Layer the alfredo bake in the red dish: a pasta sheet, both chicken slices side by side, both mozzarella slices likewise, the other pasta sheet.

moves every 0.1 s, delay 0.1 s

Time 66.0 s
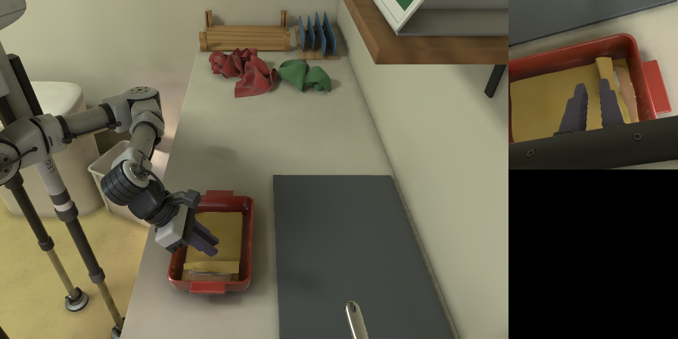C540 R482662383563577499498500400030e430632472

hold
hold
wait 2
R502500497500500500460
R504500494
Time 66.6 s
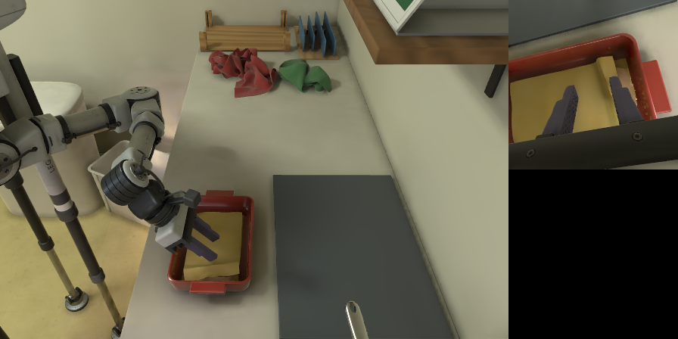C540 R482662383563577499498500400040e431632471

R505502492
R505504491
R505507493
R504510495
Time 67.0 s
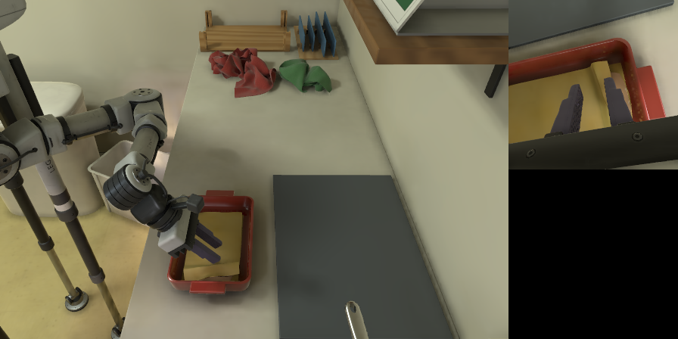C540 R484663379563577499498500400013e433632468

R502512497
R500513498
R500513500
R499511501
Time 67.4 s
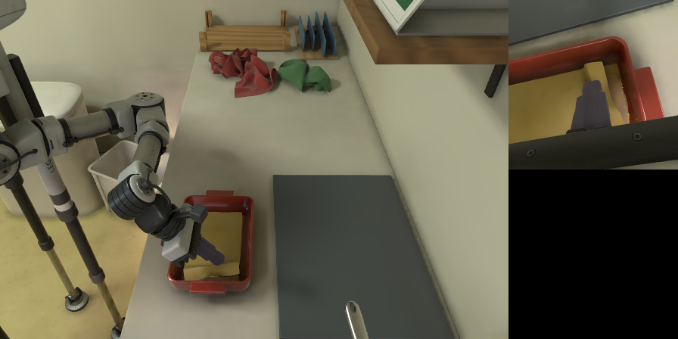C540 R485669378563577499498500400000e433635468

R500506500
hold
hold
hold
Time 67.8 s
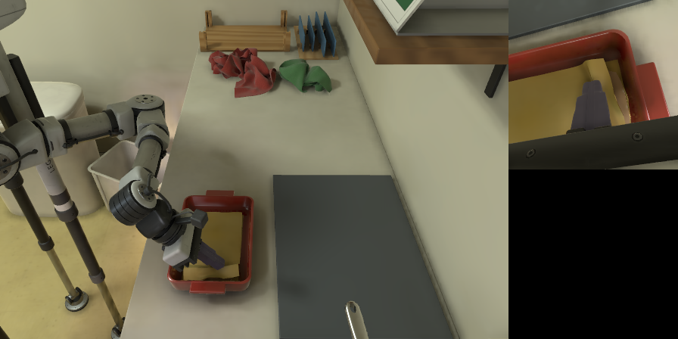C540 R485671378563577499498500400000e433636468

R497489501
R493475501500500500510
R488461501500500500508
R483455500500500500516
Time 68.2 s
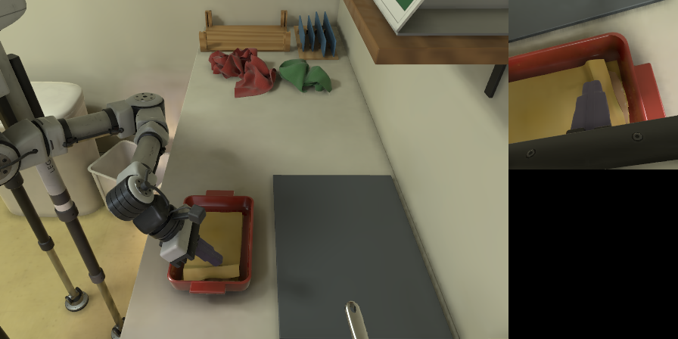C540 R483664379563577499498500400000e434631468

R473457501
R463463502500500500536
R455469502e488429509
R451474501500499501540e484416507
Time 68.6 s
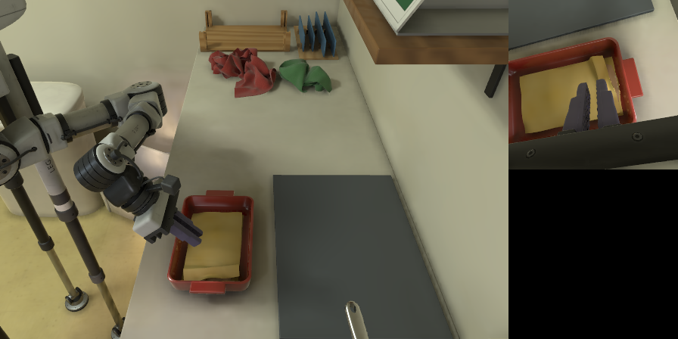C540 R470647379563577498497500400010e433617469

R459482502501499501540e485437502
R479492500500500501532e493476500
hold
hold
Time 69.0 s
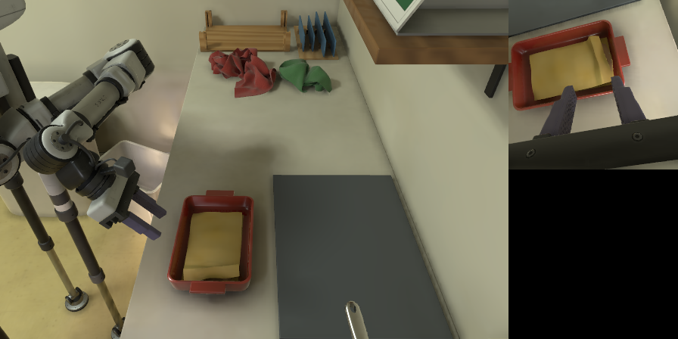C540 R457641379563577499498500400050e429600470

hold
hold
hold
hold
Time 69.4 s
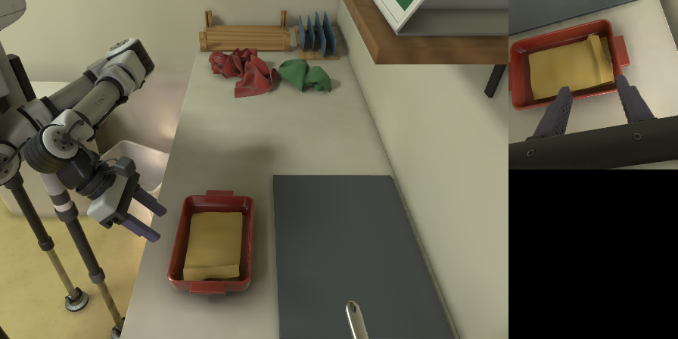C540 R457641379563578499498500400054e429601470

hold
hold
hold
hold
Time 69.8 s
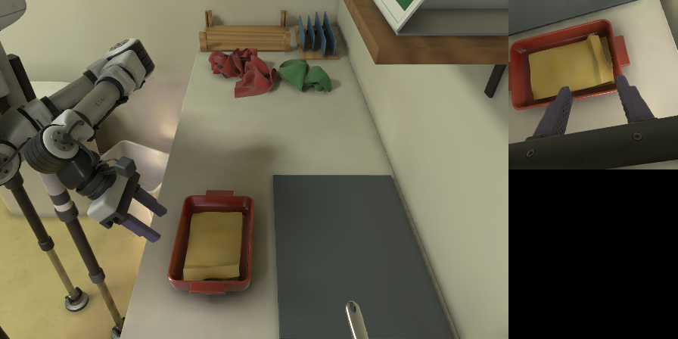C540 R457641379563578499498500400054e429601470

hold
hold
hold
hold
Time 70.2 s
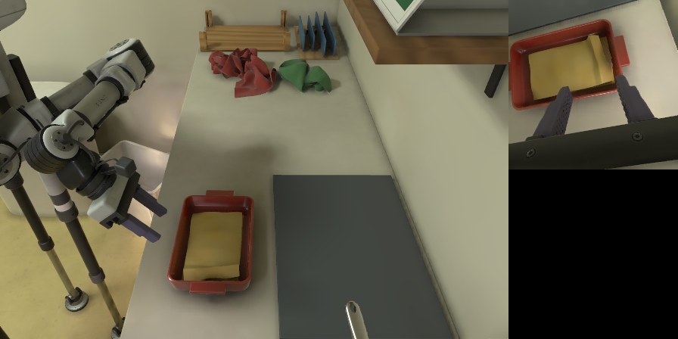C540 R457641379563578499498500400054e429601470

done
